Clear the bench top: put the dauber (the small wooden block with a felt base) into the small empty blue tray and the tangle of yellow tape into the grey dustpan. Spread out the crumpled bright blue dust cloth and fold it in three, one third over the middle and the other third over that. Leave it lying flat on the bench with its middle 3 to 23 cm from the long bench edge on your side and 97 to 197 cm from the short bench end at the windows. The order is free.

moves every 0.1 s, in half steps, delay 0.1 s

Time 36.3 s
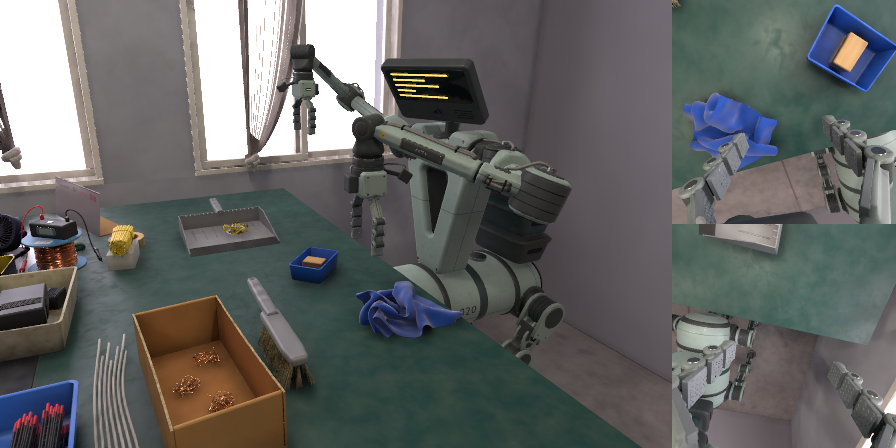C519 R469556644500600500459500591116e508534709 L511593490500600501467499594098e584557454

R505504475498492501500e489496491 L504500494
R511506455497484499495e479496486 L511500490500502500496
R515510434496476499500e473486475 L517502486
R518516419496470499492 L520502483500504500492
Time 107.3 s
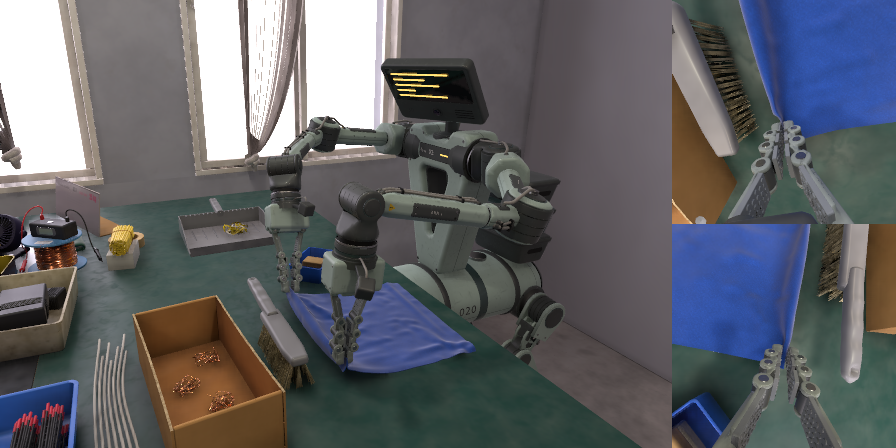C519 R472609474505591458408488463008e486548583 L498609414490599495592511538002e579567455

R517476507498500507500e495468518 L519476507498500507500
R522478510498500507500e495466518 L520478508498500507500
R522480510496500506500e495466518 L522482510496500508500
R525484511497500505500 L525486511498500507500
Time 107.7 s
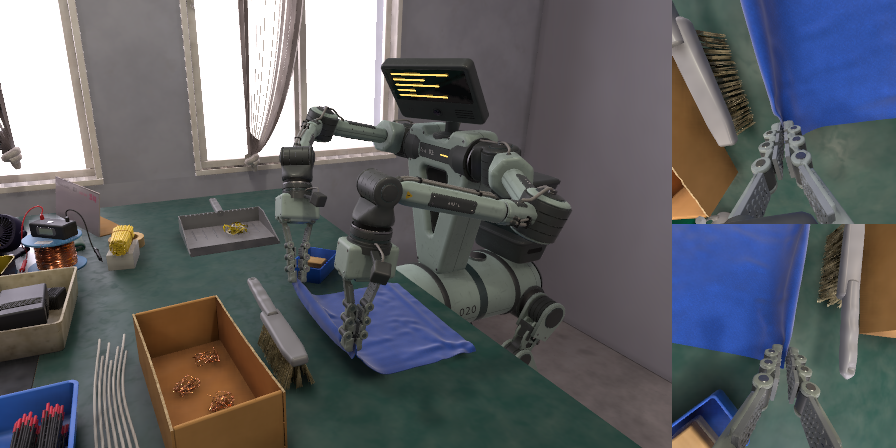C519 R476604476500590456409482463008e484542587 L502604416485599493591517537002e587566454

R529488512498500507500 L527488512498500507500
R530492514498498507500 L530492514498500507500
R528498514497498505500 L530498514498500507500
R527506512497500505500 L527504512498500507500
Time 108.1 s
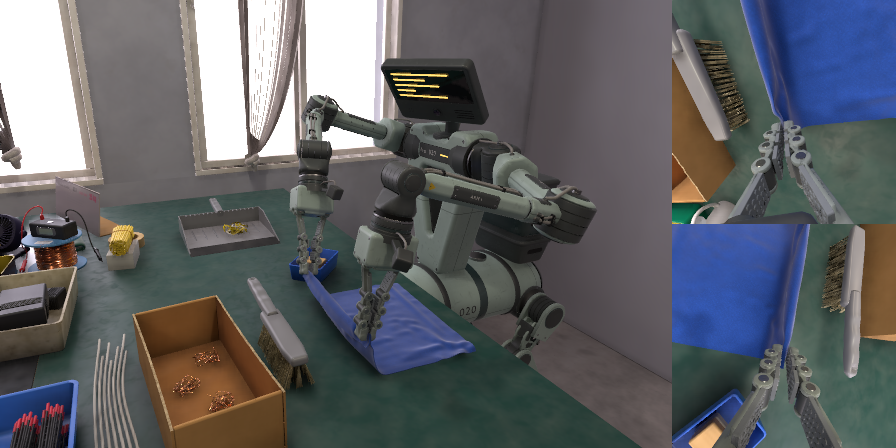C519 R483601479495589454410476463008e484534592 L509601419478597490590524537002e601566453

R529512512498500507500 L526510510498500507500
R526512510498500507500 L526512510498500507500
R524514509497500505500 L527516512498500507500
R525518511497500505500e507480502 L526520510
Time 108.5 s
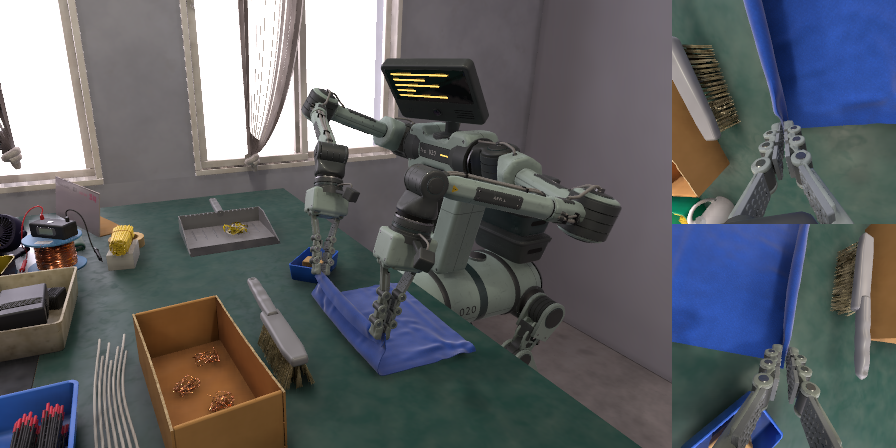C519 R488603481491587452411471464008e484531593 L514603421474596488589529536002e609566454

R522522510497500505500e508482499 L521524508499500504500
R518526509e508490498 L519526507499500504500
R515528508499500503500e505496496 L517528507499502503500
R514522506 L515526508499502503500
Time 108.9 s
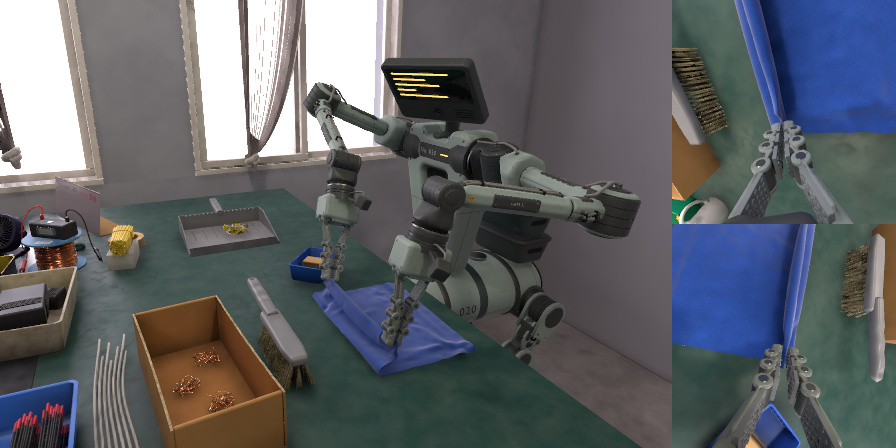C519 R493608483488586451412468465008e486527592 L520609424470595487588532536002e619564456

R513518506501500502500 L512518505499500503500
R508514506501500502500 L508512504
R505508503 L504506501
L502502499
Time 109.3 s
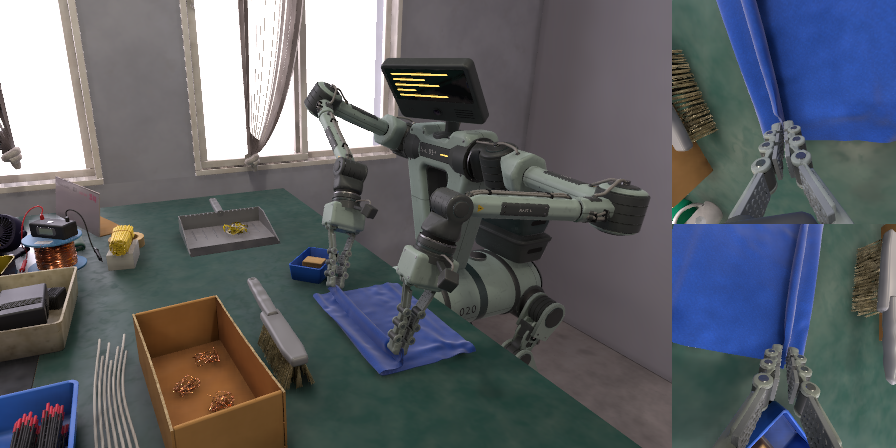C519 R495612484487586450413466465008e486527592 L522613425469594486587534535002e622564457

hold
hold
R503502501 L500500500
R507502502
R509504501 L500502500
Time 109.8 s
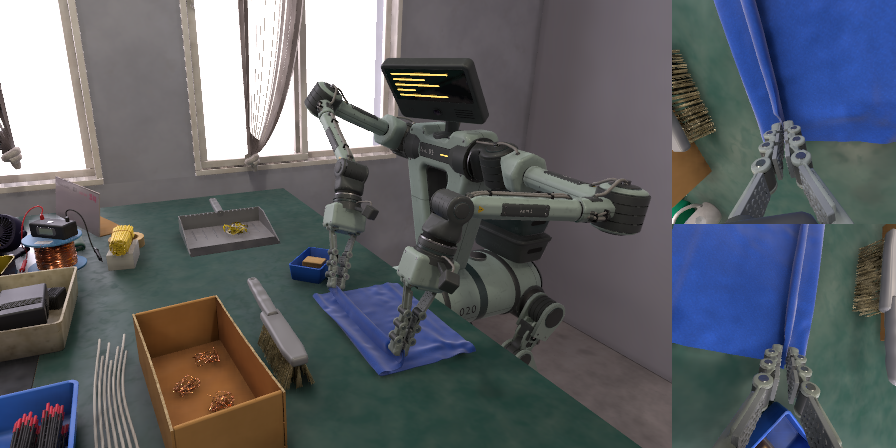C519 R496612485487586450413466465008e487527592 L522613425469594486587534535002e622564457

R509504503498500501505 L503502501500500500514
R508502504 L505500503500500500508
R508498504500500500512 L506498504501500502517
R508496504 L508498504
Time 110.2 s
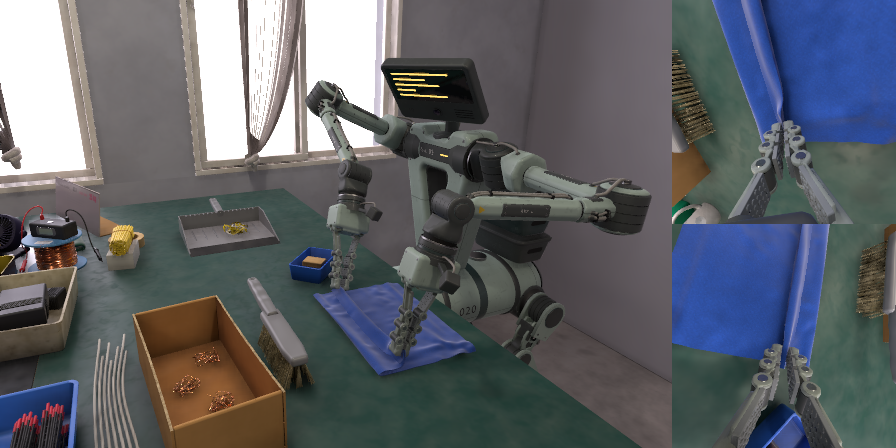C519 R498613485486585450413465465016e487526592 L523613425469594486587534535002e624563457

R508498504500500500511 L507498502500500500525
R507498502 L507498502
R507498502500500500516 L508496504500500500522
R508498504 L508498504
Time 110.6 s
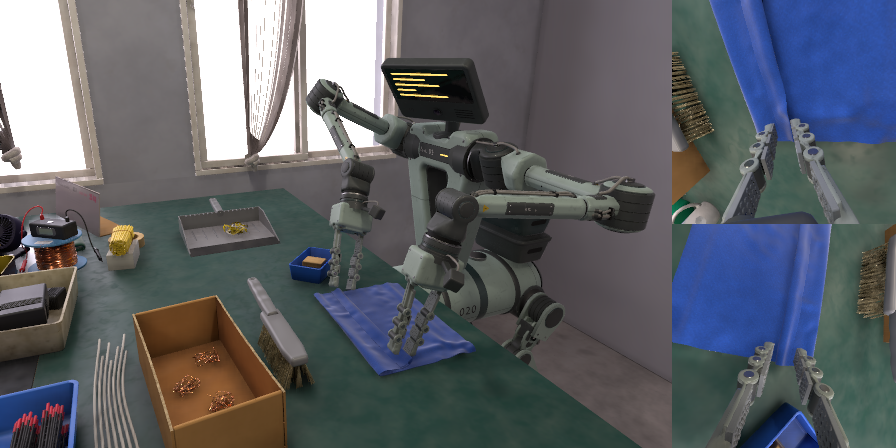C519 R499612486486585450413465465031e487526592 L524613426469594486587534535027e625563458

R506496504500500500515 L508498504500500500510
R506496504 L508498504
R507498502 L507498502
R504500501
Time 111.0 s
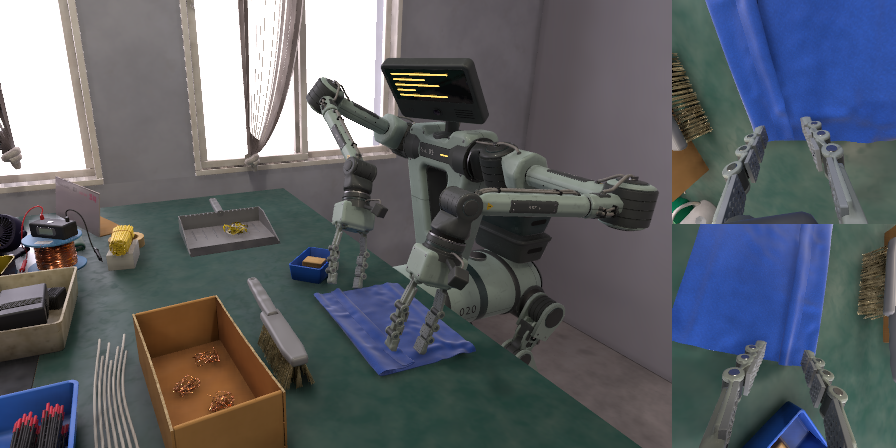C519 R501612487486585450413465465051e488524592 L526612426469594486587534535049e627562459

L501500502
hold
hold
R499498496501500497496 L498500501501500497496
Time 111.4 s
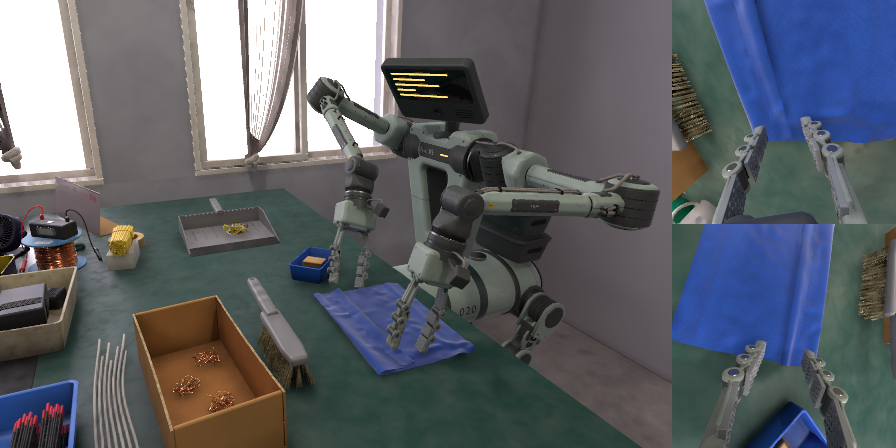C519 R501612487486585450413465465051e488524592 L526612427469594486587534535049e627562459

R495498491504500494486 L494498500502500493488
R493498483505500490500 L487498500505500490500
R493496477506500486476e493530490 L484498501506500486478
R493496477507500483500e494532487 L480496502505500484500
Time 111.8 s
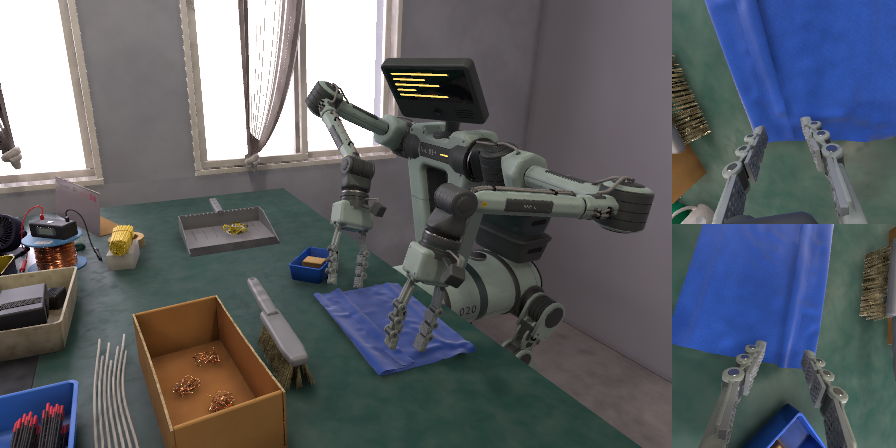C519 R500611485490587452412470464051e487528591 L525612427473596488589529536046e623563457

R490492476507500483469 L478494503507500483481
R488492475507500483500 L480494502507500483500
R488496475508500485485 L479496500507500483488
R490498474506500486500 L479498500507498483500
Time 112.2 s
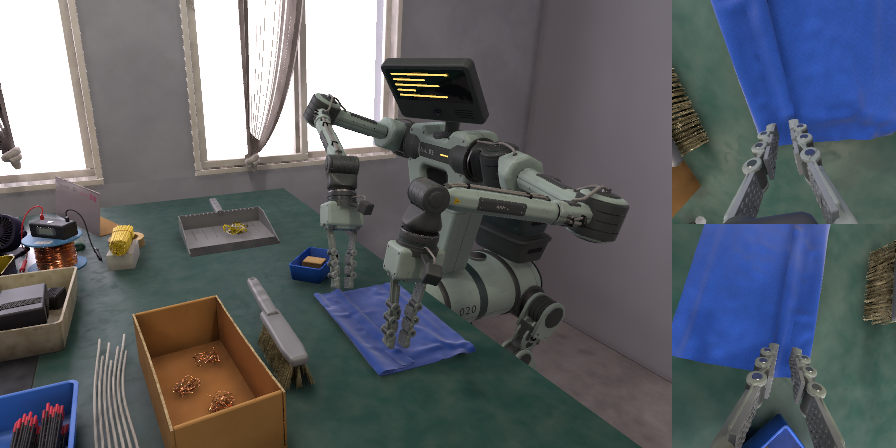C519 R498610479503591458408486462015e486538586 L520610427487599494592514537015e606567454

R490502474505498484500 L480502502507498483500
R490512476505496484500 L480510502506498486500
R491518478506496486500 L482518502506496486500e454498500
R492516482505498490500 L487518500505496488500e465496501
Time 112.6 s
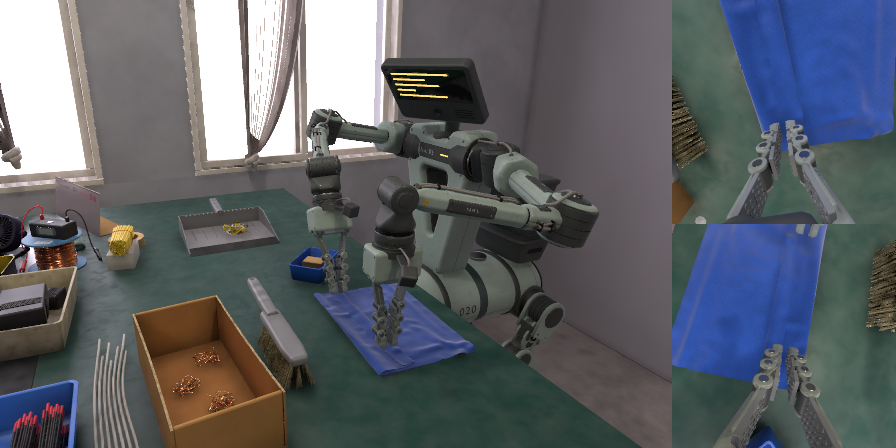C519 R496611473516592463408499460008e489548580 L516612428499600500592500539008e594568453

R494512489503498495500 L492510501502496493500e477502501
R498506494 L496506501
R499502498500500500500
hold
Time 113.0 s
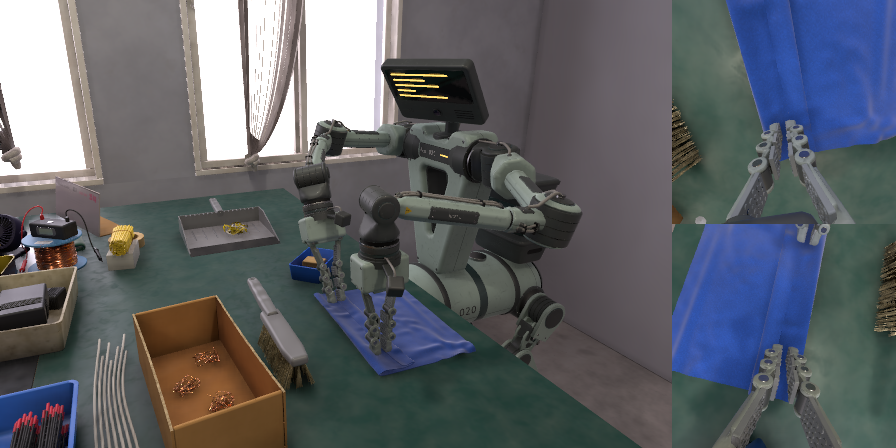C519 R495613471520592465409504459008e491551577 L514614428504600502591495541008e591568453

hold
hold
R499504498 L500504500
R499508498 L500506500
R499510498 L500508500
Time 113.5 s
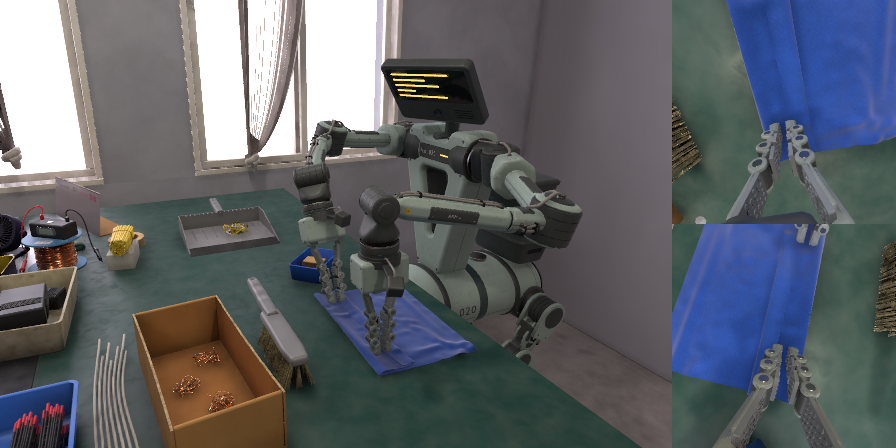C519 R495614471520592465409504459008e491551577 L514614428504600502591495541008e591568453

R500508500 L498508501
R500506500 L498508501
R500504500
R501502497 L500504500
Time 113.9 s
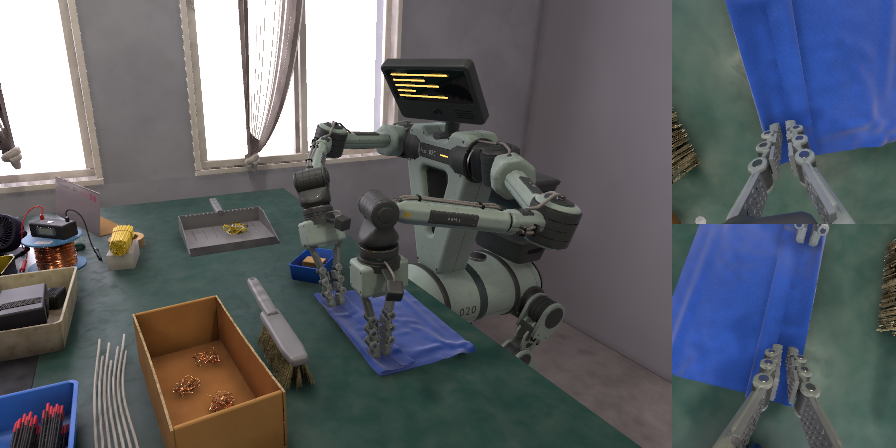C519 R495615471520592465409504459008e491552577 L514616428504600502591495541008e591569454

R501504497
hold
R502504499500500500504 L500502500500500500504
L502504499
R504504501500500500508 L503504501500500500508
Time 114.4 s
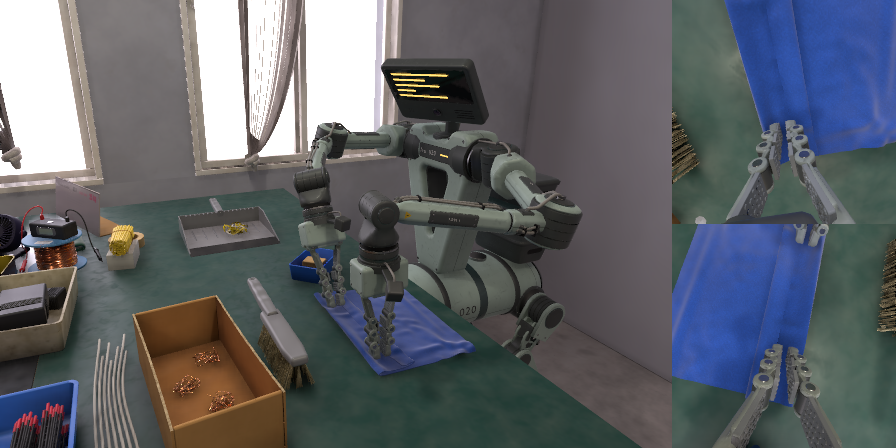C519 R495615471520592465409504459008e491553576 L514616428504600501591496541008e591569453

R505502503 L504504501
R505504503499500498510 L504504501502500499504
R504504501 L504504501
R504504501502500499504 L504504501500500500504
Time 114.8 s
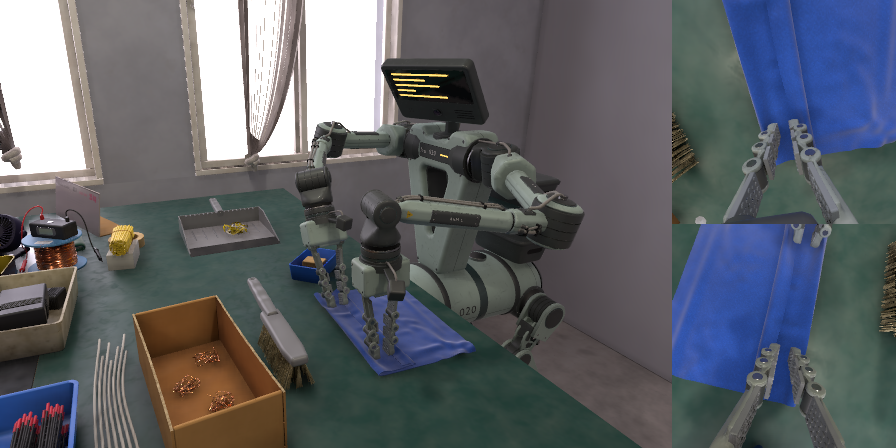C519 R495615471520591464409504459018e490552577 L515616428504600502591496541019e592569453

R504504501 L505504503
R504504501500500500504 L504504501500500500503
R504504501 L504504501
R503504501 L504504501
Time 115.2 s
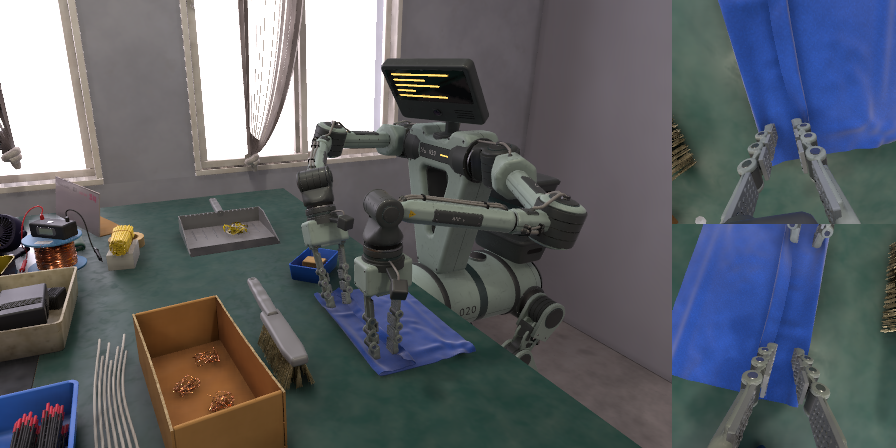C519 R496615471520592465409504459026e490552577 L515616428503600501591496541026e593569453

hold
hold
hold
R502504499500500500504 L502504499501500497505
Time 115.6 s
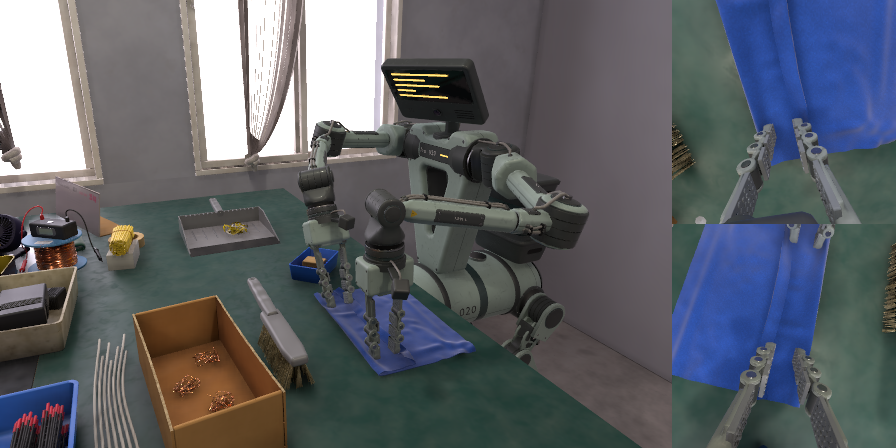C519 R497615472520591465409504459027e490552578 L516616429503600501591496541026e594569453

R504504501 L503504501
R504502501500500500509 L505504503500500500509
R504502501 L507504502
R505504503502500499512 L504504501500500500505
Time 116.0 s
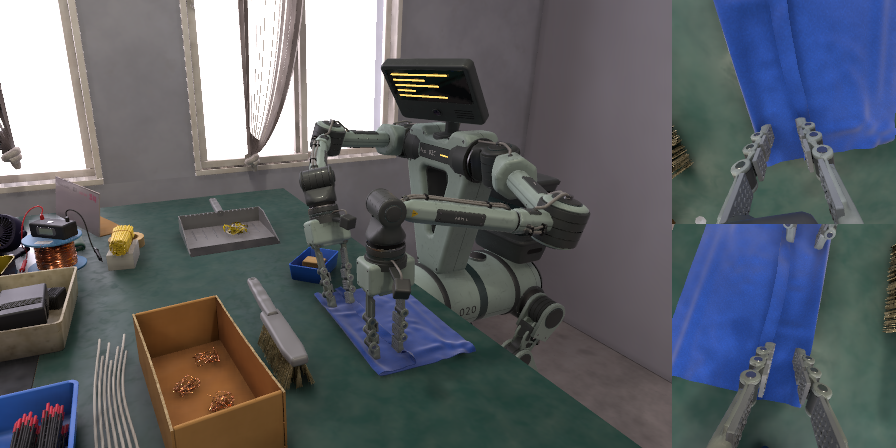C519 R498615472519591464409503459034e489551578 L517616429503600501591496541035e595569453

R505504503 L504504501
R504502501500498500505 L505502503500500500504
R504502501 L507502502
R503504501501500502504 L504504501500500500505
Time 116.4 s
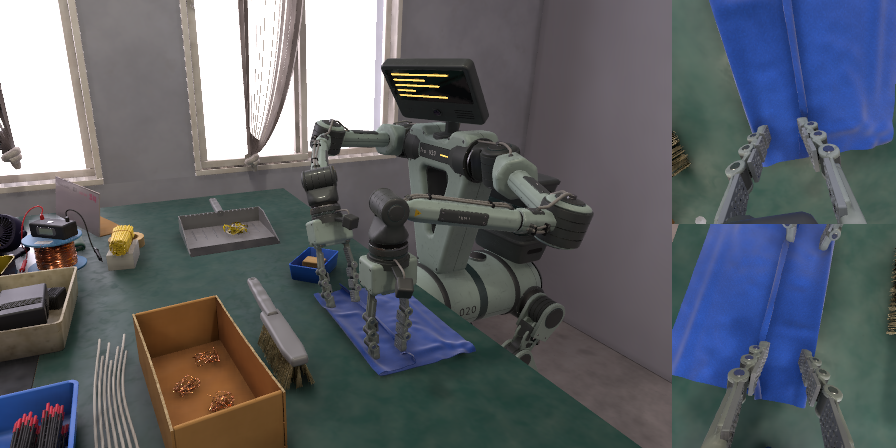C519 R499615472519591465409503459044e489551579 L518616430503600501591497541043e596569453

R505502503 L504504501
R505502503500500500504 L504502501500500500504
L505502503
R503502501500500500505 L505502503500500500505
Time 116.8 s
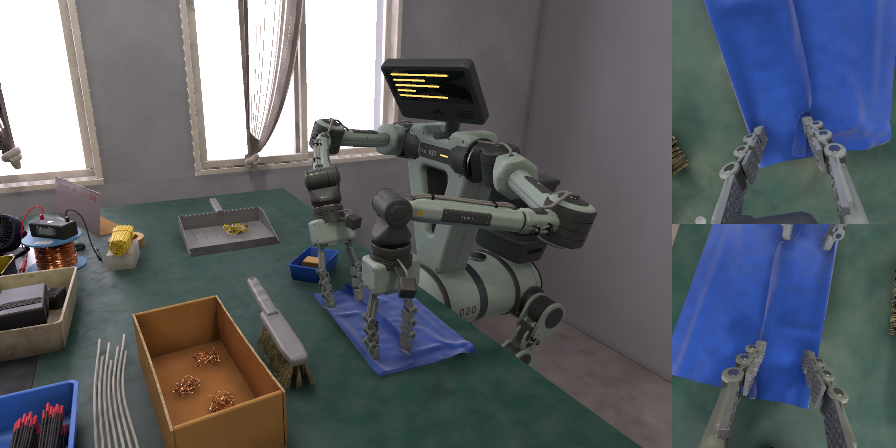C519 R499615473519592464409503459052e489550579 L519616430503600501591497541052e597569453

R505504503 L504504501
R504502501500500500504 L504502501500500500504
R504502501 L504502501
R504502501500500500505 L504502501500500500505
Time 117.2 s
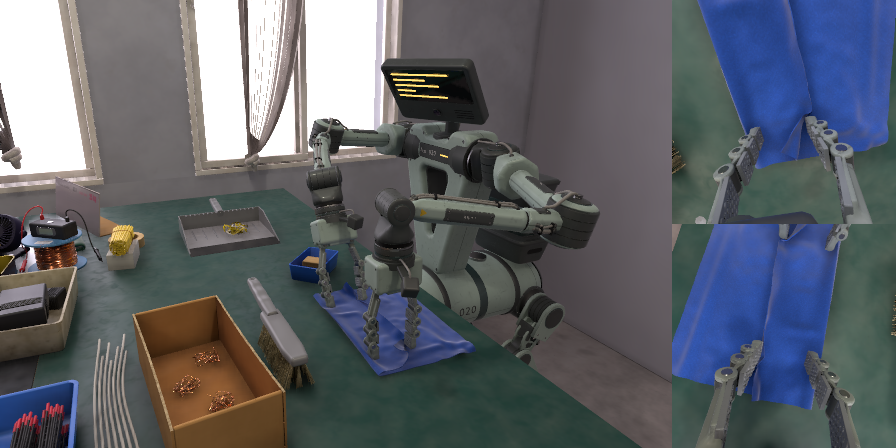C519 R501615473518592464409502459060e488550579 L520616430503600501591497541061e599569453

R505502503 L505502503
hold
hold
L500502500
hold
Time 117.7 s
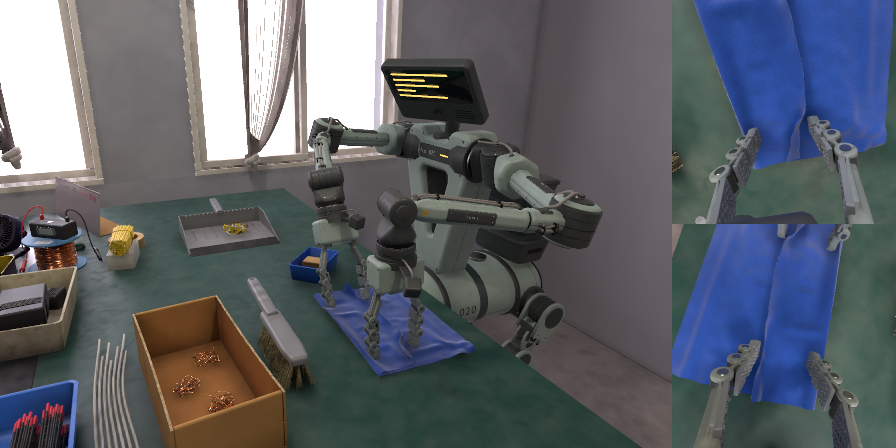C519 R501616474518592464409502459065e488550580 L520616431502600501591498541066e600569453

hold
R501496502501500502500 L502496499
R501492504 L504492499501500502500
R500488506503500501500 L506486498
R499486511503500503500 L509486495
R502490518 L511490490
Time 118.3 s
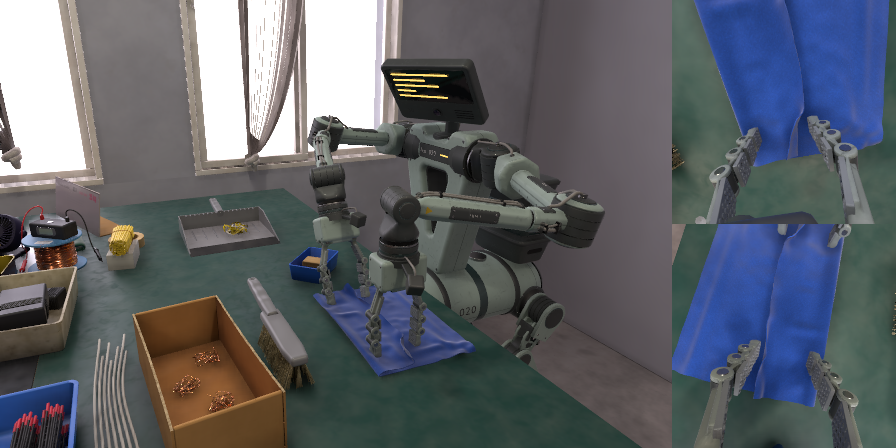C519 R501614475517592466409501459065e488547581 L521614430501600501591498541065e601568453

R502496525 L515494487
R498498528 L517496488500498500500
R497498530502500499500 L519498488
R499498530 L519500488
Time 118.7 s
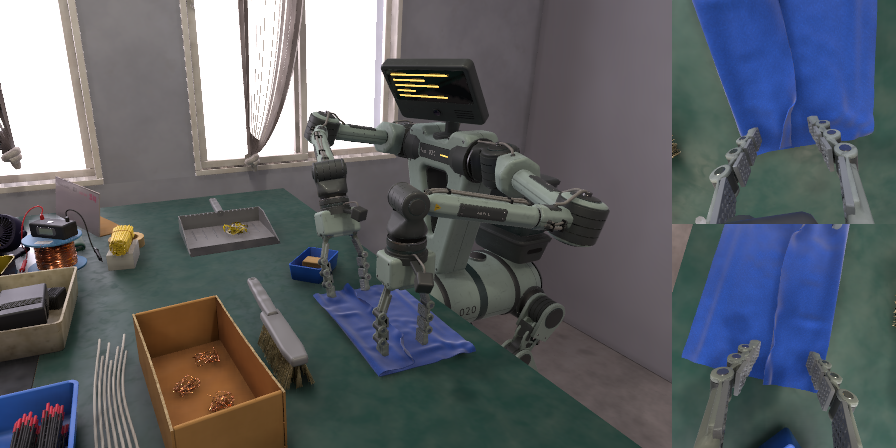C519 R501613480516593466409501459065e484545586 L525613428501600501591498542065e604567454

R500498527e486486523 L518500490
R504500526e488484523 L518500492
R508500525 L519498494
R515502520 L523500501
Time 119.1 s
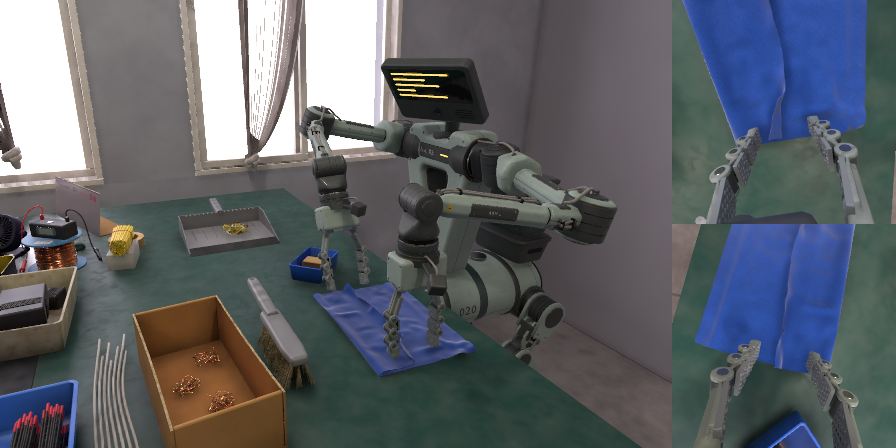C519 R502612486516593466409501459065e481542591 L529613426501600501591498542065e607566454

R520502517 L526502508
R525502513 L527502512
R525504511 L525504511
R523508512 L525508511502500499500
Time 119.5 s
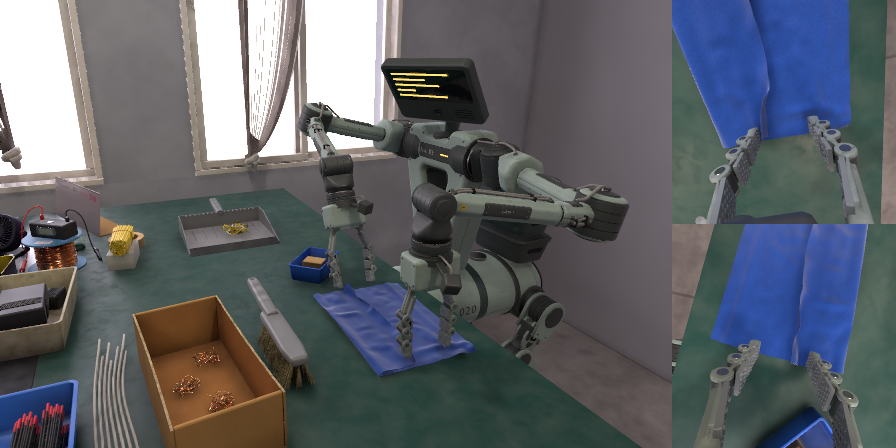C519 R506613490516593466409501459065e480541593 L534613427501600500591499541065e612566455

R520510510 L520510510
R515510508e501494502 L515508508
R510506505e502494499 L510506505
R505504503e502498499
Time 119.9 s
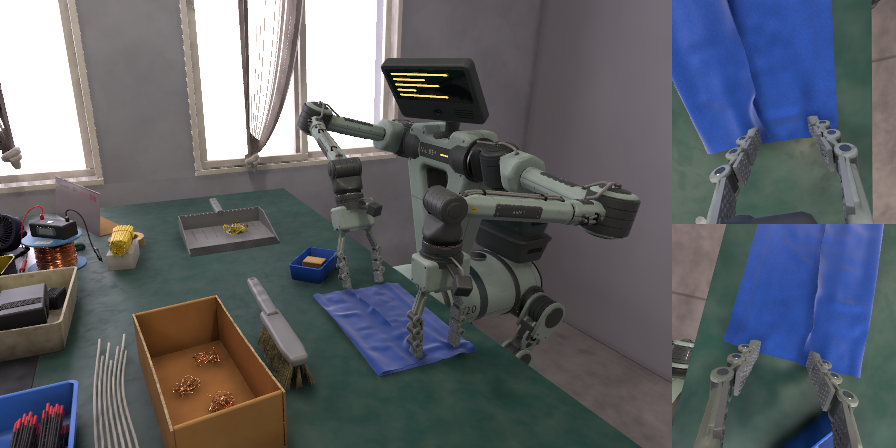C519 R510615492516593466409501459065e480539593 L539615429501600501591498542065e618564456

L502502499
hold
hold
hold
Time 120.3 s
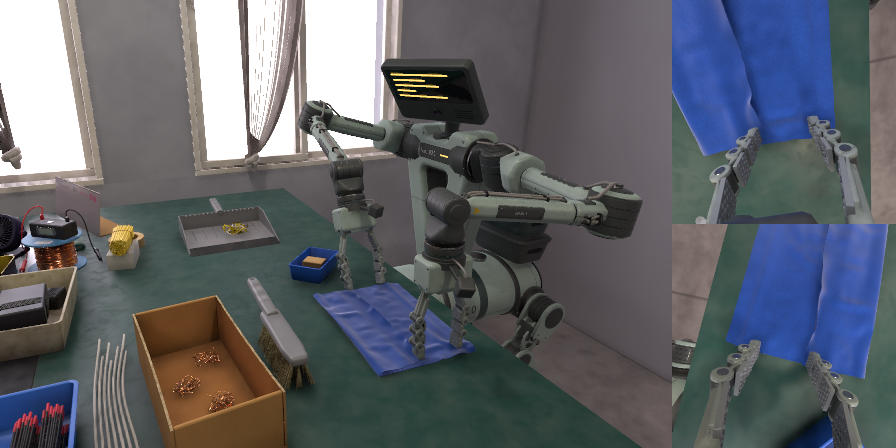C519 R511615492516593466409501459065e481539593 L539615429501600501591498541065e618565456

L500502500
R501502497 L500504500
R501504497 L500504500
L500504500
R500504500
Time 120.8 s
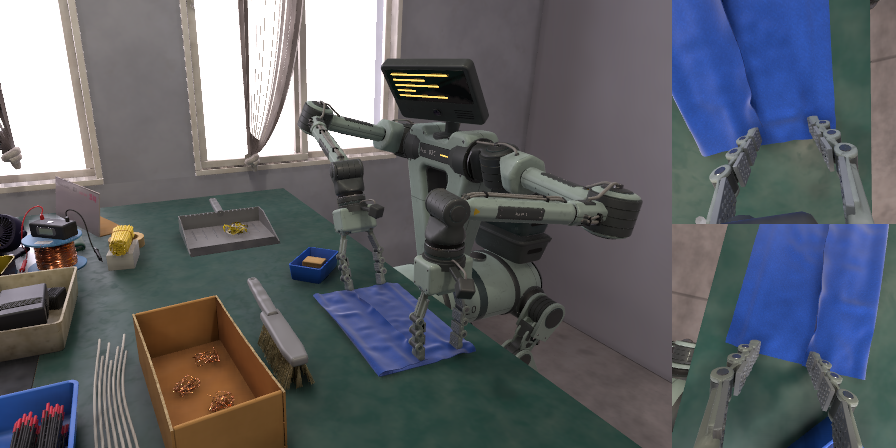C519 R511616492516593467409501459065e481540593 L539616429502600501591498541065e618565456

L500504500
L500504500
L500504500
hold
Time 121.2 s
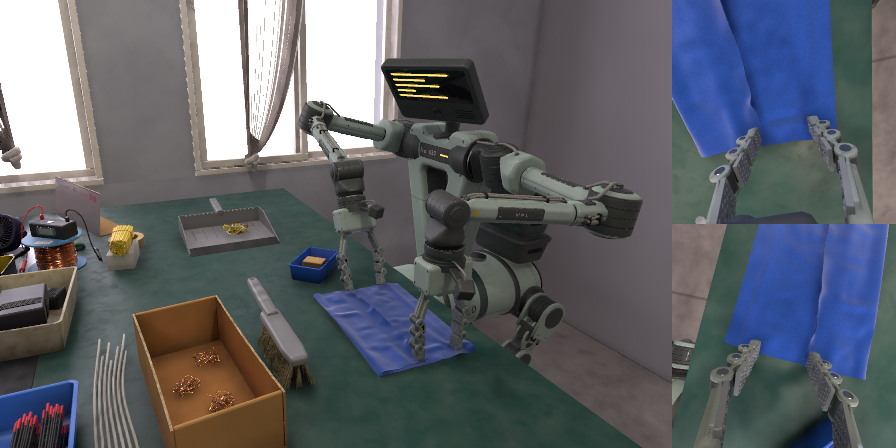C519 R511616492516593466409501459065e481540593 L539616429501600501591498542066e618565456

hold
R502496499499500498497 L500496500500500500497
R504486501499500498490 L503488501500500500490
R509476501 L505478503
R513470502502502499500 L511472507499502498478
